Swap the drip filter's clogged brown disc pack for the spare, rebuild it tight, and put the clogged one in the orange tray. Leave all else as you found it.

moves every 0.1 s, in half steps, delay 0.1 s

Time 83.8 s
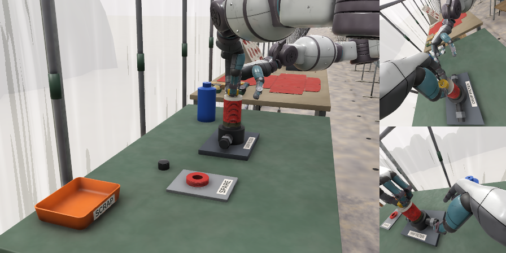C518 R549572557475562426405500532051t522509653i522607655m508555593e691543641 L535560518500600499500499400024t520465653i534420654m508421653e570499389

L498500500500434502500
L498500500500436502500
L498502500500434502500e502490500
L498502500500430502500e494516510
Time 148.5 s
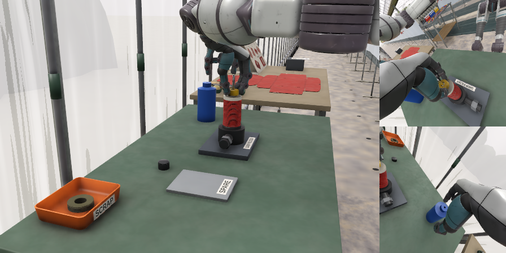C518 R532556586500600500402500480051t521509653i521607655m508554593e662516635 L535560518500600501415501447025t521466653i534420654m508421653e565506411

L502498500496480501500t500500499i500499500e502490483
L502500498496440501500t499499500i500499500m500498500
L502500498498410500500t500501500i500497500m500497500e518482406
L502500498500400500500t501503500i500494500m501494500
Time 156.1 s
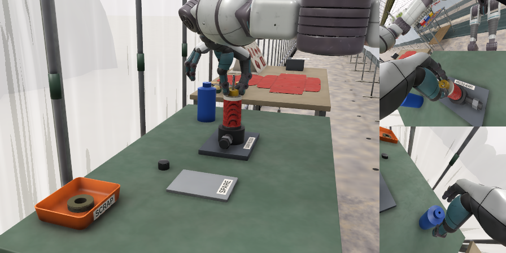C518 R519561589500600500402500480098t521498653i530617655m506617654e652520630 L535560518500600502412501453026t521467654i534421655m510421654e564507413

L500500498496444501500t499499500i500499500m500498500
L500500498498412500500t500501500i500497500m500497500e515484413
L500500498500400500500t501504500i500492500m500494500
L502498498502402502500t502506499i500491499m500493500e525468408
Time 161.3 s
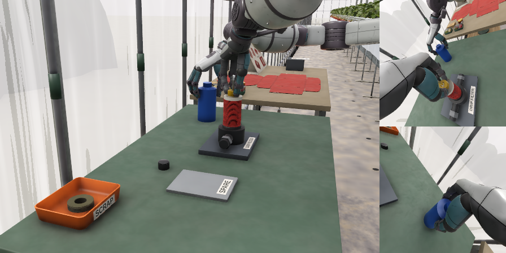C518 R520578588500600500402500480063t522516653i530598654m505600654e653527629 L535560518499600500529500404023t520465653i533422654m509422654e574479388

R500500500 L498500500501566496500
L498500502500570498500
L500498502500578498500e478552550
L498498502499584496500
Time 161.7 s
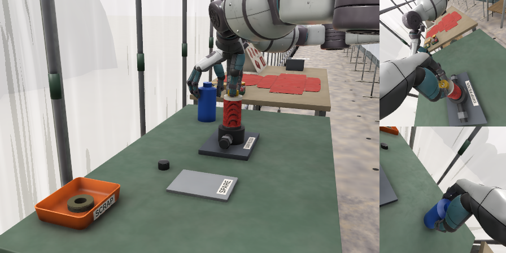C518 R520578588500600500402500480063t522515653i530598654m505599654e654527629 L535560518498600500480500402023t520465653i533422654m509422654e570497389

L498498502499594496500e473532592
L498498502500602498500t501477493i499510497m500510496
L500498502500588498500t500490498i500505499m500504499e479508601
L500498502497562497500t500501500i499500500m500500499
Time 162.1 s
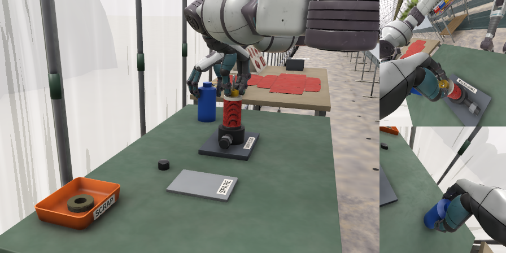C518 R520578588500600500402500480063t522515653i530598654m505599654e653527629 L535560518499600502422500437024t521465653i534421654m509422654e566505405

L500498502496524499500i499500500m500499500
L500498502498486498500t499501500i499499500
L500498500498442498500m500499500e508490445
L500500498498410500500t499501500i500498500m500498500
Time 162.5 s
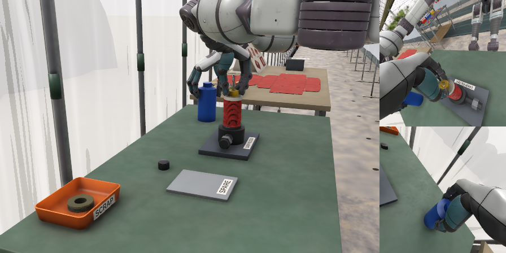C518 R520578588500600500402500480063t522515653i530598654m505599654e653527629 L535560518500600500417500444028t521468653i533419655m509420654e564505413

L502500498500400500500t500505499i500494499m500494500e522478399
L502500498502404500500t501506499i500492499m500493500
L502498500502412500500t501503500i500495500e525458427
L500500502502422502500
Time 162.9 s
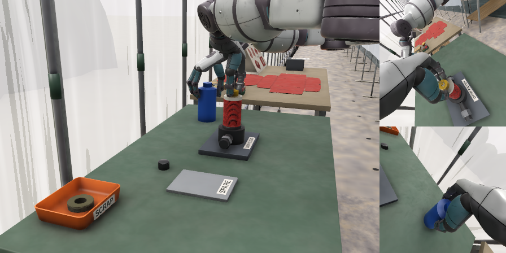C518 R520578588500600500402500480063t522515653i530598654m505599654e654527629 L535560518500600499472499404039t520473653i533413654m509414654e568501395

L502500502502430502500
L502502498502432500500t501499500e517450474
L500500498502434500500
L500500500502436502500
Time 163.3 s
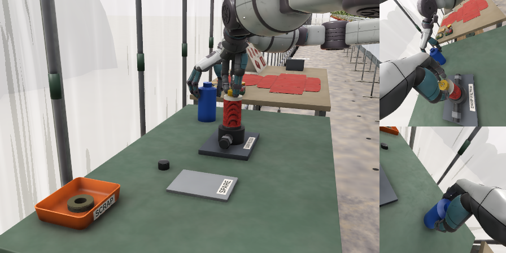C518 R520578588500600500402500480063t522515653i530598654m505599654e654527629 L535560518500600499523499403040t521472653i533412655m509413654e572490387

L500502500500438502500
Rt500529495m501489498 L500502500500436502500
L498502500500432500500
L498500500498428500500
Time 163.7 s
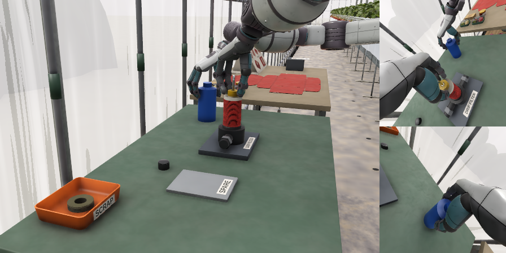C518 R520578588500600500402500480063t521515653i530598654m505599654e654527629 L535560518500600501563500423039t521472653i533412655m509413654e574482387

L500500500498422502500
L500500500498414502500e486478565
L500502500498406502500
L500500502496398501500e481478600
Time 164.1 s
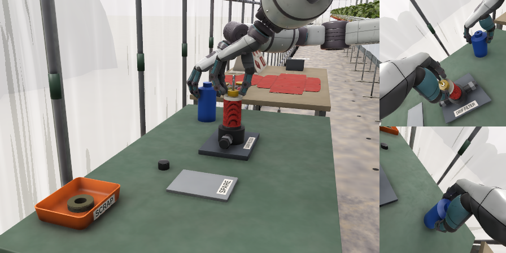C518 R520578588500600500402500480063t521515653i530598654m505600654e653527629 L535560518501600501593500462039t521472653i533412655m509412654e572479395

L500500502496392501500
L498500502496390501500e485490618
L500500502496390501500
L502500502496390501500e500482619
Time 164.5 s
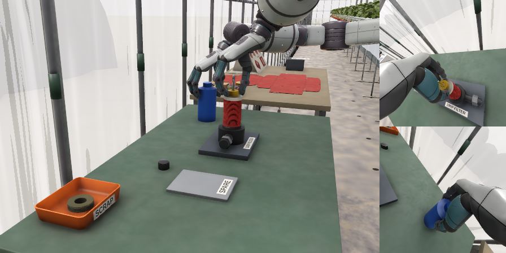C518 R520578588500600500402500480063t521515653i530598654m505600654e653527629 L535560518501600502589499545039t521472653i533412655m509412654e568477416

L502502500494390499500e513458622
L500498502494390499500e524444618
L500496502496398501500t500498500i500502500m500502500e521462596
L500498502498420500500t500495500i500506500m500505500
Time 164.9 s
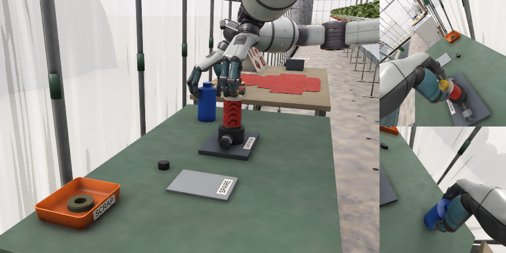C518 R520578588500600500402500480063t521515653i530598654m505600654e653527629 L535560518500600501530499595039t521472653i533412655m509413654e570470439

L500498500498446498500t500491500i500509500m500508500e502510534
L500502498498474498500t500489500i500511500m500510500
Lt500493500i500510500m500511500
Lt501494498i500502499m500501499
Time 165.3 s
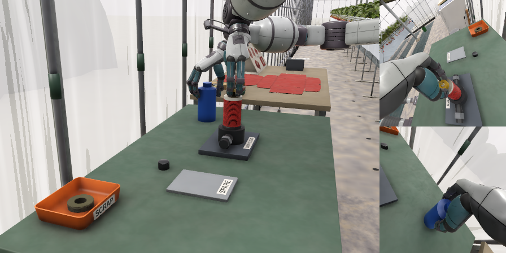C518 R520578588500600500402500480063t521515653i530598654m505600654e654527629 L535560518500600500498500600027t521466653i534420655m509419655e571470447

Lt502483495i499505497m500505496
L500502500500504498500t504471490i498511495m499510494
L500500500500518500500t505460484i497518493m499517492
L500498498500540500500t505461483i497519493
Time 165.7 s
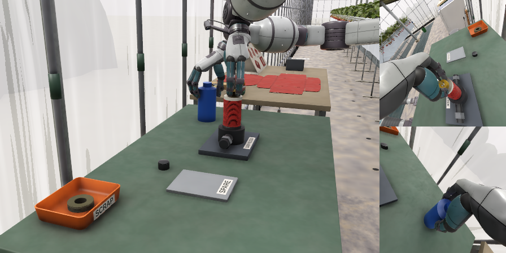C518 R520578588500600500402500480063t521515653i530598654m505600654e654527629 L535560518500600500499500600024t521465653i534421654m509420654e571470448

L500498498500572500500t505459483i497522492m499520491e506470462
L499498496500598500500
L499498496502610500500t505460483e508462424
L497500497502614500500m499519492
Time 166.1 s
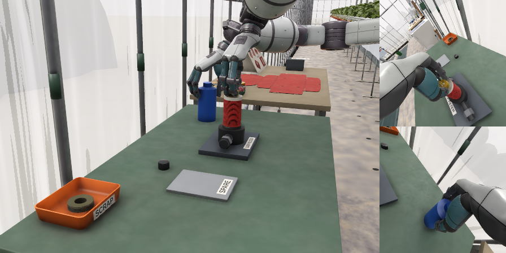C518 R520578588500600500402500480063t521515653i530598654m505600654e654527629 L535560519500600500554500584022t522464653i535421654m509421654e572465441

L498500498500614500500e495510384
L498500498502612500500
L495500497502612500500e504522372
L497500497502612500500e512518379
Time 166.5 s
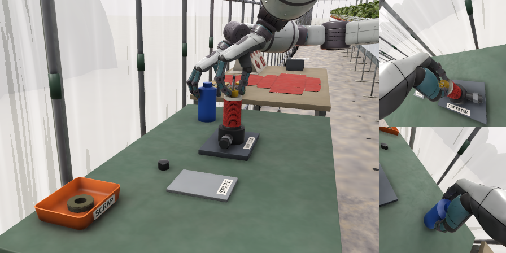C518 R520578588500600500402500480063t521515653i530598654m505600654e654527629 L535560519501600499596500528022t522464653i535422654m508421654e572465419

L498500498502604500500
L496500499504596499500e514528405
L496500499504584499500
L498500498503572497500e510516453
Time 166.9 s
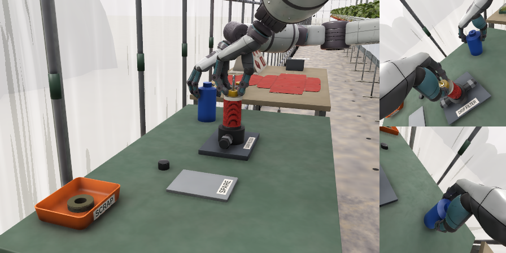C518 R520578588500600500402500480063t521515653i530598654m505600654e654527629 L535560518500600499585500447022t523464653i535422654m508422654e574469398

L498500500502566498500
L498500500502562500500
L498500500504560499500
L498500502503558497500e490558482
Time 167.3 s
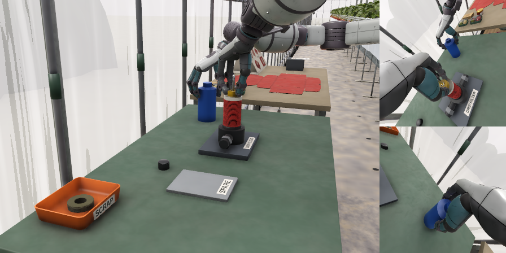C518 R520578588500600500402500480063t521515653i530598654m505600654e653527629 L535560518499600499552500415022t524464653i535421654m508422654e575473390

L498498502502560498500e485578487
L500498502502562498500t501458482m500517492
L502498502502564498500
L503498503502564498500
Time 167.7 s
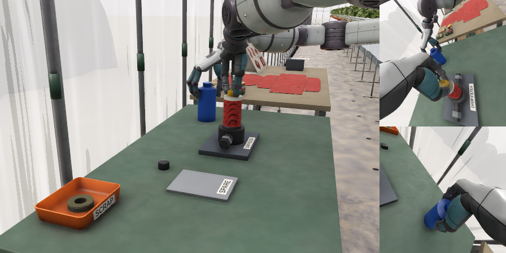C518 R520578588500600500402500480063t521515653i530598654m505600654e653527629 L535560518500600500511500401022t526464653i535421654m508423653e573486387

L503498503500564498500t497459482i496522492e483546533
L505498503500562498500
L502498500500480500500
Lt493459482m500514493
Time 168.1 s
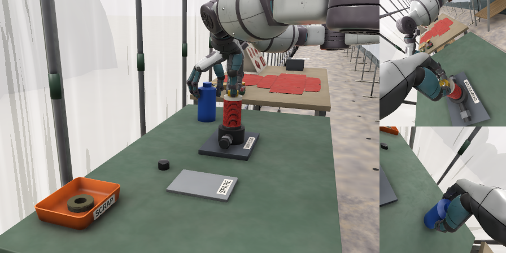C518 R520578588500600500402500480063t521515653i530598654m505600654e653527629 L534560518500600500473500404022t530464653i534420654m508424653e569497392

hold
hold
Rt502529495m501488498 Lt498460483m500518492
L500498502500496500500t498477492i498513496m500510496
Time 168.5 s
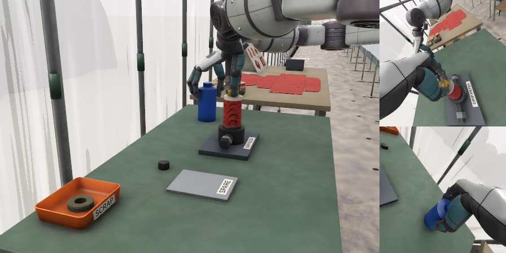C518 R520578588500600500402500480063t521515653i530598654m505600654e654527629 L535560518500600501493501400022t524464653i534421654m508422654e571494388

L501498504498488500500t500498500i500501500m500501500
L501498504498482498500t500501500i500499500m499500500
L498500502498482500500m500499500e504476499
L500500502500488500500t500499499i500498500m500499500
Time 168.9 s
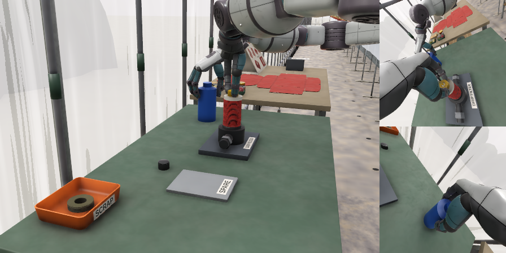C518 R520578588500600500402500480063t521515653i530598654m506600654e653527629 L535560518500600500502500400027t523467653i535420655m508421654e571492388

Lm500498500
L500500500t501502499i500495500m500495500
Lt500505500i499492500m500492500
Lt499510500i499490500m500489500
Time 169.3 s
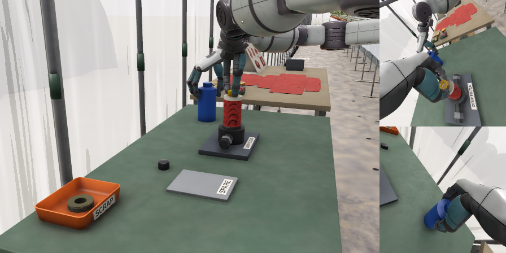C518 R520578588500600500402500480063t521515653i530598654m506600654e653527629 L535560518500600500506500400032t523469653i534416655m508417654e572490388

Lt498508500
Lt499504500
L500496500
L500482500
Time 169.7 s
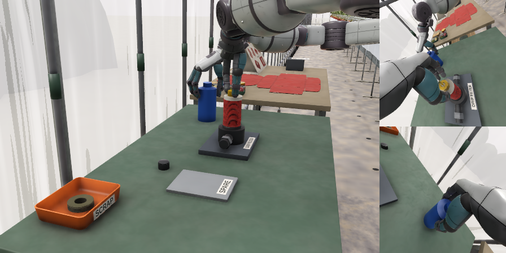C518 R520578588500600500402500480063t521515653i530598654m506600654e654527629 L535560518500600500506500400049t522477653i534408655m508408654e572490388

L500462500
L500434500t499499500e506470499
L495418495500498500500e509460496
L477420480500490500500
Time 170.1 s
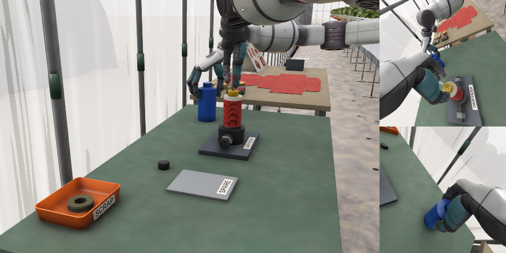C518 R520578588500600500402500480063t521515653i530598654m506600654e654527629 L535550518500600500506500400049t522477653i534408655m508408654e573487387

R500496500 L458444460500482500500
R498482498 L434472443500476500500
R499464496 L421500432500472500500e515498466
R503440487 L418522428500468500500e513502468
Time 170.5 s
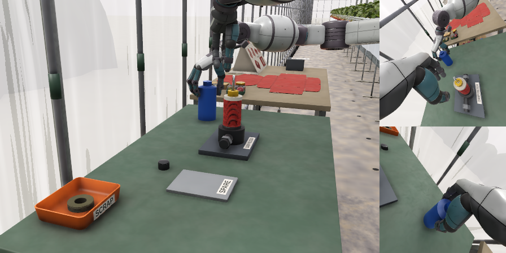C518 R520576588500600500402500480063t521515653i530598654m506600655e653527629 L524540509500600500520500402048t521476653i534408655m508408654e575483383

R506424474 L424536433500466500500e512508471
R510416455 L433556437498466500500m501500500e509514475
R513420438 L436568443498468502500e506516480
R513422431 L439576446498470502500e503520485
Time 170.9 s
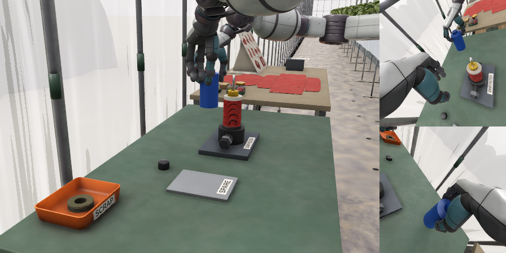C518 R522560581500600500402500480063t521515653i530598654m506600655e652521630 L509549495501600500543500410048t521476653i534408655m509408654e578484377

R513424431t503530495i499481497 L439578446500468502500e503518487
R515426431 L441580446500468502500
R515424431e479466486 L441580448500468502500
R513420429e476456483 L440578450498470502500
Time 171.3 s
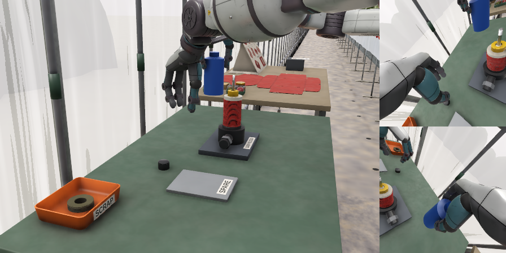C518 R525545566500600500402500480063t522515653i530598654m506599655e648514628 L496565484501600500562500422048t521476653i534408655m509408654e578489374

R515422431e476458483 L444580451498470502500
R515426431e473462479 L456588461498470502500
R515426429e472464477 L469586472500470502500
R514430425e469458472 L483566487500478502500
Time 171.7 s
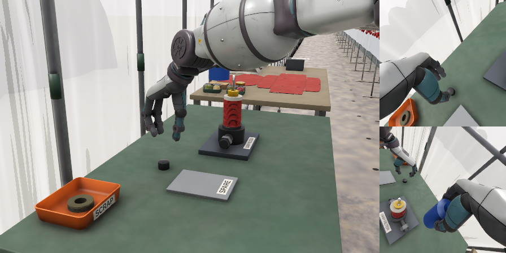C518 R528529551500600500402500480063t522515653i530598654m506599655e643506624 L485582474501600500578499437048t521476653i534408655m509408654e577493375

R519444418 L497550497498486502500
R521456409 L500522502
R522476405 L502512502500498500500
R520488405e468482468
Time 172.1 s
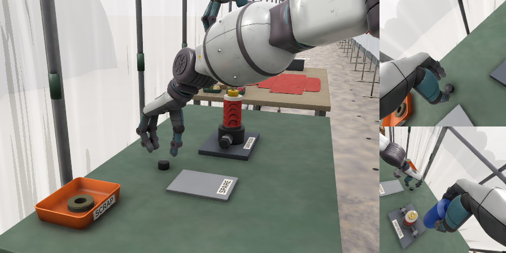C518 R532518534500600500402500480063t522515653i530598654m506599655e636498618 L484590473500600500583500445048t521476653i534408655m509408654e576496377

R518496416
R515498437
R509498459t501530495
R504500483
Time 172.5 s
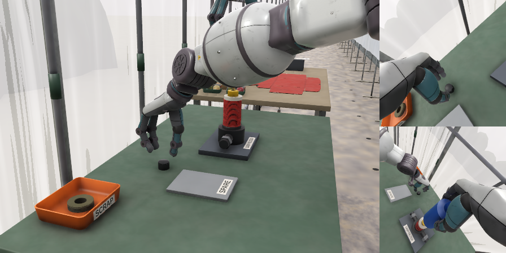C518 R535517518500600500402500480063t522515653i530598654m506599655e630495611 L484590473500600500583500445048t521476653i534408655m509408654e575496377

R501500496
hold
hold
R500514498 L502510500
R499532496 L500522500t500496500i500502500m500502500
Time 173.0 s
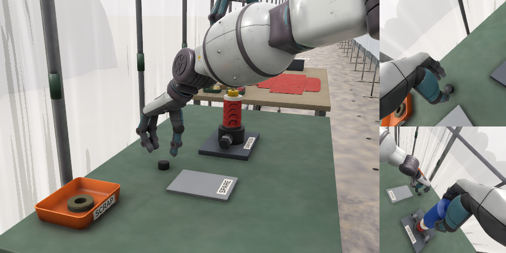C518 R536517516500600500402500480063t522515653i530598654m506599655e629495610 L484590473500600500583500445048t521476653i534408655m509408654e575496377

R500550498 L500536500t500499500i500501500m500501500
R500560500e507530511 L498542500t500497500i500502500m500502500
R500568500e506528509 L498538500t500501500i501500500m499500500
R500568500 L500528500t500500501i500502500m500501500
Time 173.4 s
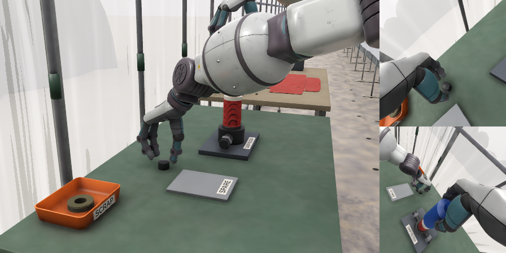C518 R536527516500600500402500480063t522515653i530598654m506599655e629500611 L484597473500600500583500445045t521474653i534409655m509409654e575500378

R502566500t500530495m502489498 L500512500t500497500i500505500m500504500
R502568500 Lt500493500i500508500m500508500
R500566500 Lt500490500i500510500m500510500
R500566500e505530505 Lt500489500i500511500m500511500
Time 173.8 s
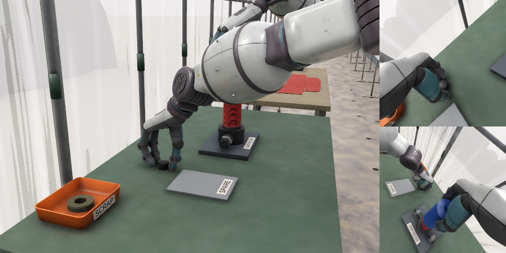C518 R536541516500600500402500480063t521515653i530598654m506600655e630508612 L484601473500600500583500445038t521471653i534414655m509413654e574501379

R500554500 Lt500490500i500511500m500511500
R500536500 Lt501497499i499502499m500501499
R502518500 Lt502487495i498505497m499503497
Lt503478493i498508496m499506496
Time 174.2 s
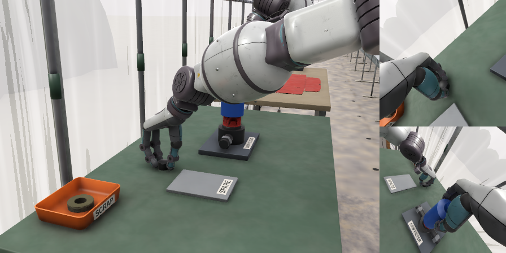C518 R535553516501600500402500480063t521515653i530598654m507600655e631514613 L484601473500600500583500445024t521467654i535422656m509422655e574501379

Lt502482494m500506497
Lt501483495i499512497m500508497
R500500500 Li498512497
R500504502
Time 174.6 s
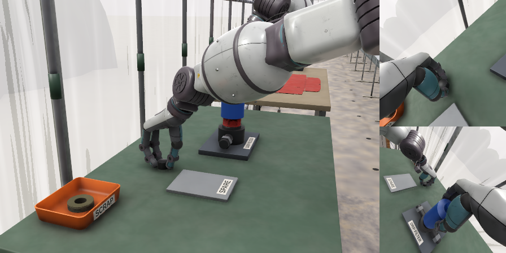C518 R536553516500600500402500480063t521515653i530598654m507600655e631514613 L484601473500600500583500445022t522463652i534420655m509421653e574501379

R500508502 Lm500507498
R500510502
R498510500t503530495
R498510500
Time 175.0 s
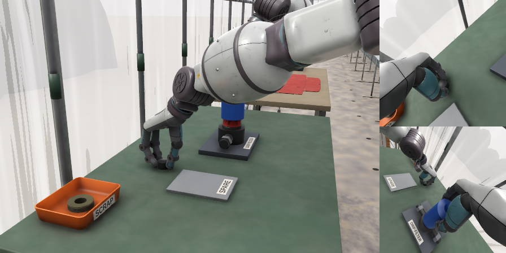C518 R536555516501600500402500480063t521515653i530598654m507600655e631515613 L484601473500600500583500445022t521464652i534420655m509421654e574501379

R500510500
R500510500
R500512500
R500512500
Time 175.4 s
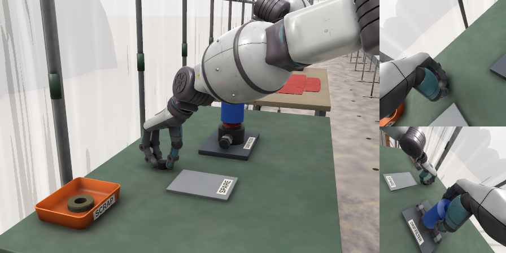C518 R536557516500600500402500480063t521515653i530598654m507600655e632516613 L484601473500600500583500445022t521464652i534420655m509421654e574501379

R500512498
R500510498
R500510500
R500510500
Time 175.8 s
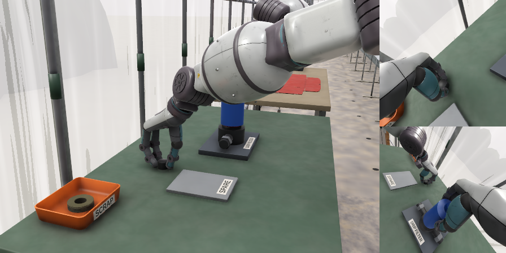C518 R536560516500600500402500480063t521515653i530598654m507600655e632518613 L484601473500600500583500445022t521464652i534420655m509421654e574501379

R500510500
R500510498e500498500
R500512498
R500510498
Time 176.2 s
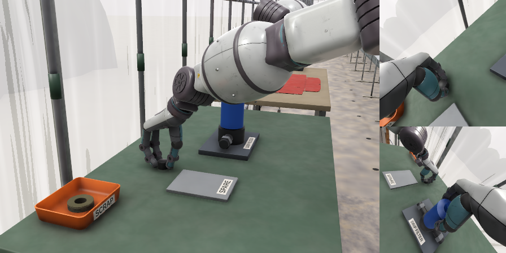C518 R536562517500600500402500480063t521515653i530598654m507600655e632519613 L484601473500600500583500445022t521464652i534420655m509421654e574501379

R500512498
R500512498
R500516500
hold
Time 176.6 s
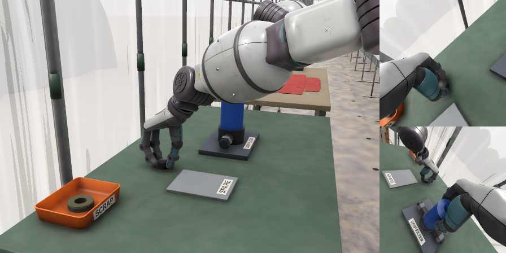C518 R536563517500600500402500480063t521515653i530598654m507599655e632519613 L484601473500600500583500445022t521464652i534420655m509421654e574501379

R498500500
hold
hold
R500502498t504530495m500489498
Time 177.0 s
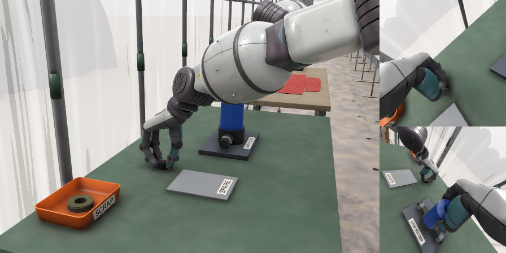C518 R535563517500600500402500480063t521515653i530597654m507599654e632519613 L484601473500600500583500445022t521464652i534420655m509421654e574501379

hold
R500502498500500500500
hold
R502500498
Rt502518498i499489498m501494499
